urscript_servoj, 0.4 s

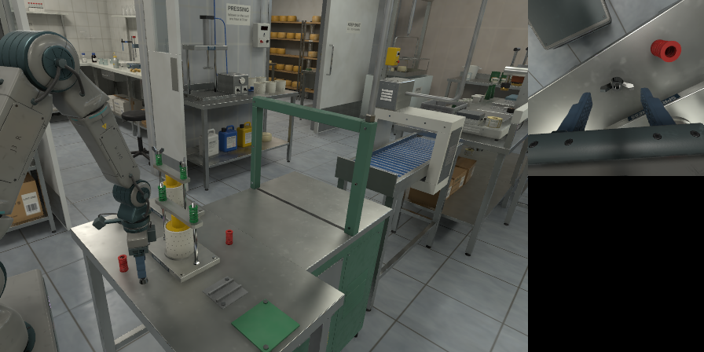R joints -31 29 -3 130 4 20 42, 391 182 59, 0 0 -100, 29 96 0, 66. Torso joints 534. Base. Camera 196 -613 663, 55 73 -40, 81 -59 4
servoj([-0.5392, 0.5130, -0.0439, 2.2718, 0.0653, 0.3546, 0.7334])
rq_move(103)
set_torso([0.534])
set_base([0.000, 0.000, 0.0000])

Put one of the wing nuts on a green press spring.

servoj([-0.5370, 0.5333, -0.0399, 2.2675, 0.0681, 0.3393, 0.7305])
set_base([0.000, 0.000, -0.0005])
